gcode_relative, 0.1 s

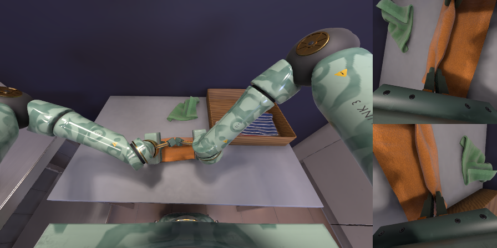R 439 -44 837, 57 9 -82, 82 8 57, 7. L 426 110 837, 58 -15 -80, -81 -8 -58, 5. Base. Head 0 52. Camera 153 0 1337, 61 0 -79, 0 -100 0

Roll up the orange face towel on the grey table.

T1 G91 G1 X0.0 Y0.0 Z0.0 A0.0 B0.0 C0.0 S4.8
T2 G91 G1 X0.0 Y0.0 Z0.0 A0.0 B0.0 C0.0 S4.3
